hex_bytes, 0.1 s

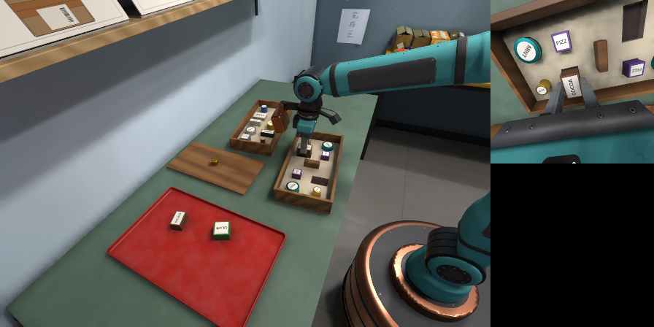R 169 526 666, 0 100 0, -37 0 -93, 31. Base. Camera 584, -5 66 75, 100 7 0

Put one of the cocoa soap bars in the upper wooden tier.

802800821800800800FFF800800800
